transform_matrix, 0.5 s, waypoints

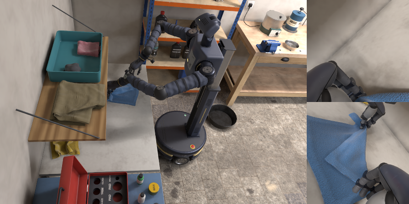R 497 -132 865, 0 0 -100, 86 51 0, 29, tips 15 25 124, 21 69 126, 4 69 125, -13 70 121, -27 72 109. L 706 62 856, 18 -2 -98, -97 15 -18, 2, tips 15 -34 125, 21 -52 126, 4 -51 126, -13 -47 122, -28 -49 109. Base. Camera 673 1385 2204, -16 -66 -73, -99 9 13
right matrix: -0.514 0.858 0.000 0.497 0.858 0.514 0.000 -0.132 0.000 -0.001 -1.000 0.865; gripper: 0.029; thumb: 0.015 0.025 0.124; index: 0.021 0.069 0.126; middle: 0.004 0.069 0.125; ring: -0.013 0.070 0.121; little: -0.027 0.072 0.109
left matrix: -0.155 -0.972 0.176 0.706 -0.988 0.153 -0.024 0.062 -0.004 -0.177 -0.984 0.856; gripper: 0.002; thumb: 0.015 -0.034 0.125; index: 0.021 -0.052 0.126; middle: 0.004 -0.051 0.126; ring: -0.013 -0.047 0.122; little: -0.028 -0.049 0.109
base: 0.000 0.000 0.000

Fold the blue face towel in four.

right matrix: -0.514 0.858 0.000 0.497 0.858 0.514 0.000 -0.133 0.000 0.000 -1.000 0.865; thumb: 0.015 0.025 0.125; index: 0.021 0.069 0.125; middle: 0.004 0.070 0.125
left matrix: -0.155 -0.982 0.111 0.716 -0.988 0.155 -0.012 0.070 -0.006 -0.112 -0.994 0.835; gripper: 0.000; thumb: 0.017 -0.058 0.117; index: 0.020 -0.037 0.120; middle: 0.005 -0.044 0.122; ring: -0.013 -0.048 0.122; little: -0.028 -0.050 0.109
base: -0.001 0.000 0.000
